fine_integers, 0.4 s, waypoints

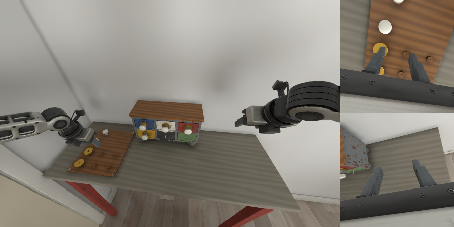R 472 -216 236, 56 2 -82, 5 -100 0, 62. L 402 431 78, 26 3 -96, 3 -100 -2, 50. Base. Camera 125 14 526, 78 12 -62, 16 -99 0
47150,-21589,23586,-29895,-693,-9259,6250,40231,43095,7817,-30888,-465,-4157,4958,0,0,0

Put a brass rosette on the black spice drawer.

47158,-21588,23578,-29787,-669,-9476,6250,39653,47051,7108,-30927,-5653,-268,4958,-1,1,1
